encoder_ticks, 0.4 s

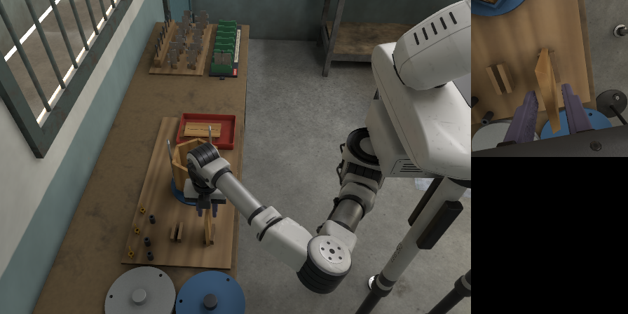R joints -67 101 81 116 76 94 42, 666 59 962, 0 1 -100, -100 4 0, 30. Torso joints 599. Camera 585 653 1829, 0 -68 -73, -100 -2 1
1284,3200,2964,3367,2915,3113,2527,30,599

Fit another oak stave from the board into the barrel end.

1284,3200,2964,3366,2914,3113,2527,0,599
